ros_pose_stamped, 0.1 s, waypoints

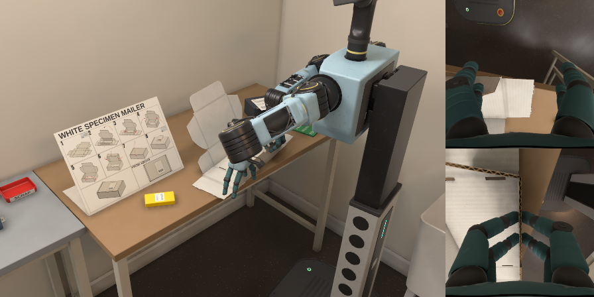R 335 -15 58, 0 -1 -100, -100 -6 0, 0, tips 19 -6 127, 19 7 128, -19 7 127, -19 -6 127. L 281 276 70, -1 0 -100, -6 100 0, 112, tips 18 66 131, 19 -66 131, -19 -66 131, -19 66 131. Base. Camera -428 1284 991, 52 -67 -53, -78 -62 1
right_pose: {position: {x: 0.3346, y: -0.0148, z: 0.0578}, orientation: {x: 0.728, y: -0.686, z: 0.004, w: 0.000}}
right_gripper: {position: 0.0000}
right_thumb: {thumb_x: 0.0186, thumb_y: -0.0061, thumb_z: 0.1266}
right_index: {index_x: 0.0186, index_y: 0.0066, index_z: 0.1276}
right_middle: {middle_x: -0.0186, middle_y: 0.0067, middle_z: 0.1275}
right_ring: {ring_x: -0.0186, ring_y: -0.0059, ring_z: 0.1271}
left_pose: {position: {x: 0.2810, y: 0.2758, z: 0.0704}, orientation: {x: 0.032, y: -0.999, z: -0.001, w: 0.003}}
left_gripper: {position: 0.1117}
left_thumb: {thumb_x: 0.0183, thumb_y: 0.0660, thumb_z: 0.1314}
left_index: {index_x: 0.0186, index_y: -0.0658, index_z: 0.1311}
left_middle: {middle_x: -0.0186, middle_y: -0.0660, middle_z: 0.1311}
left_ring: {ring_x: -0.0186, ring_y: 0.0661, ring_z: 0.1310}
base: {forward: 0.0000, left: 0.0000, turn_left: 0.000}

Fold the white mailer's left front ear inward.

right_pose: {position: {x: 0.3354, y: -0.0151, z: 0.0531}, orientation: {x: 0.729, y: -0.685, z: 0.003, w: 0.001}}
right_thumb: {thumb_x: 0.0186, thumb_y: 0.0084, thumb_z: 0.1182}
right_index: {index_x: 0.0186, index_y: -0.0207, index_z: 0.1091}
right_middle: {middle_x: -0.0186, middle_y: -0.0197, middle_z: 0.1090}
right_ring: {ring_x: -0.0186, ring_y: 0.0206, ring_z: 0.1085}
left_pose: {position: {x: 0.3103, y: 0.2766, z: 0.0434}, orientation: {x: 0.032, y: -0.999, z: -0.002, w: 0.000}}
left_thumb: {thumb_x: 0.0183, thumb_y: 0.0659, thumb_z: 0.1315}
left_index: {index_x: 0.0186, index_y: -0.0657, index_z: 0.1313}
left_middle: {middle_x: -0.0186, middle_y: -0.0661, middle_z: 0.1310}
base: {forward: -0.0001, left: -0.0001, turn_left: 0.000}
